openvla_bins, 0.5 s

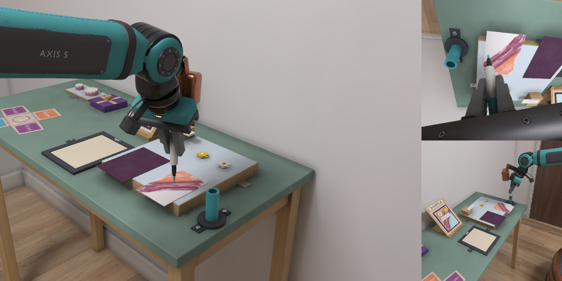R -72 14 880, 12 69 71, -92 -19 34, 15. Camera 514, 4 -90 -43

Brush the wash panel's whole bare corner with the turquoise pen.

85 138 149 131 76 103 1
